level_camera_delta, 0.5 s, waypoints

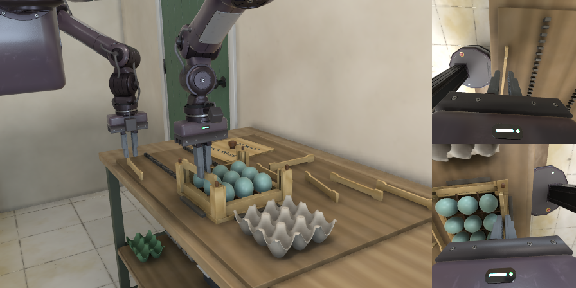R -38 309 850, 2 100 -3, -87 1 -49, 5. L -270 351 1151, 0 100 1, 90 0 44, 16. Base. Camera 416, -1 28 96, 100 3 0

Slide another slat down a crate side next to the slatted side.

R500506500502500502495 L500501500500500500500 B501500500
